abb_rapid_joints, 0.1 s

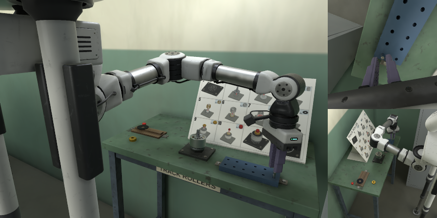R joints 5 100 94 99 81 84 -47, 546 -422 57, 0 -1 -100, 83 56 0, 16. Torso joints 620. Base. Camera -85 -439 387, 82 50 -29, 52 -85 0
MoveAbsJ [4.6,100.1,94.3,99.1,80.8,83.9,-46.9], vmax, fine, tool0;
g_MoveTo 15.7;
Set_torso [619.7];
Set_base [0.0,0.0,0.0];

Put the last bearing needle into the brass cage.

MoveAbsJ [4.7,99.3,95.3,99.4,81.8,83.1,-47.2], vmax, fine, tool0;
